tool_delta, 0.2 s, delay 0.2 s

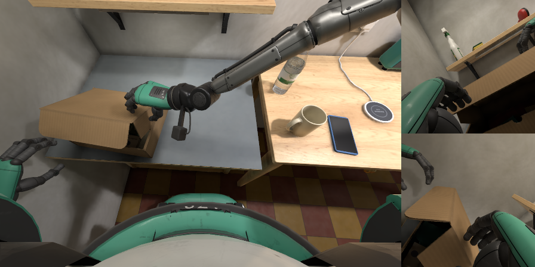R -174 378 263, -49 87 11, -83 -50 24, 42, tips 15 18 125, 21 75 125, 4 75 125, -12 76 122, -28 78 109. L -399 396 135, 17 65 74, -1 75 -66, 58, tips 15 -10 124, 21 -83 125, 4 -83 125, -12 -84 121, -27 -86 110. Base. Head 0 55. Camera 546, 0 89 46, 100 0 0

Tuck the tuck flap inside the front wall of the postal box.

R503496505500500500499t500501500i500497500m500500500r500500500l500500500 L511489514501495511501t500500500m500500500r500500500l500500500
